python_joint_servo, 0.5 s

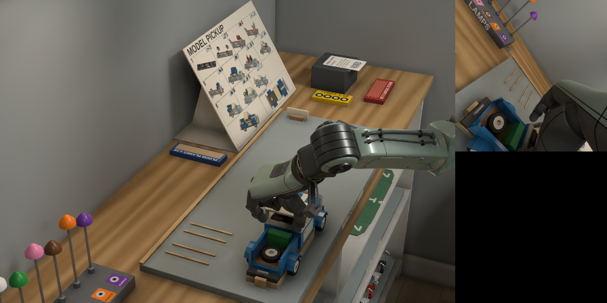R joints -63 13 94 -40 -95 39, 418 377 115, 5 -34 -94, 99 17 -1, 33, tips 20 20 148, 20 92 150, 8 53 89, -13 48 80. Torso joints 771. Camera -189 1365 937, 51 -70 -50, -81 -59 -2
arm.servo_j([-1.107, 0.224, 1.635, -0.703, -1.659, 0.676])
arm.gripper.move(0.033)
arm.move_thumb(0.020, 0.020, 0.148)
arm.move_index(0.020, 0.092, 0.150)
arm.move_middle(0.008, 0.053, 0.089)
arm.move_ring(-0.013, 0.048, 0.080)
torso.move(0.771)

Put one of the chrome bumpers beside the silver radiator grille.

arm.servo_j([-1.004, 0.155, 1.906, -0.677, -1.763, 0.529])
arm.gripper.move(0.056)
arm.move_thumb(0.020, 0.003, 0.148)
arm.move_index(0.020, 0.109, 0.150)
arm.move_ring(-0.013, 0.049, 0.079)
